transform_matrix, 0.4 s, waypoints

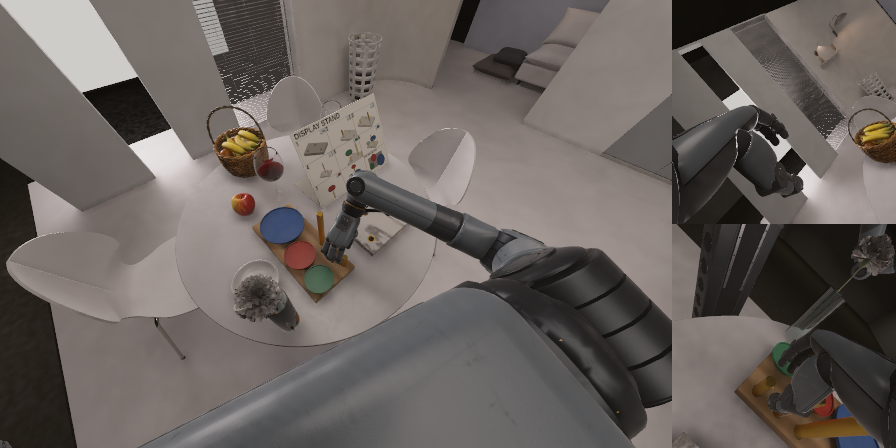R 397 -180 834, -2 5 -100, -50 87 5, 42, tips 17 18 124, 26 76 125, 6 76 124, -15 76 121. L 614 361 1238, 61 -9 -79, -77 19 -61, 60, tips 17 -9 124, 27 -85 125, 6 -85 125, -16 -85 121. Base. Head -24 55. Camera 116 -29 1448, 52 -23 -82, -41 -91 0
right matrix: -0.868 -0.497 -0.024 0.397 -0.497 0.866 0.048 -0.180 -0.003 0.054 -0.999 0.834; gripper: 0.042; thumb: 0.017 0.018 0.124; index: 0.026 0.076 0.125; middle: 0.006 0.076 0.124; ring: -0.015 0.076 0.121
left matrix: -0.205 -0.769 0.605 0.614 -0.978 0.190 -0.089 0.361 -0.046 -0.610 -0.791 1.238; gripper: 0.060; thumb: 0.017 -0.009 0.124; index: 0.027 -0.085 0.125; middle: 0.006 -0.085 0.125; ring: -0.016 -0.085 0.121
base: 0.000 0.000 0.000
head: -0.424 0.967

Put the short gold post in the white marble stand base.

right matrix: -0.868 -0.496 -0.024 0.389 -0.497 0.867 0.047 -0.183 -0.003 0.052 -0.999 0.802; thumb: 0.017 0.017 0.124; ring: -0.015 0.077 0.121
left matrix: -0.205 -0.769 0.605 0.614 -0.978 0.190 -0.089 0.361 -0.047 -0.610 -0.791 1.237; ring: -0.017 -0.086 0.121
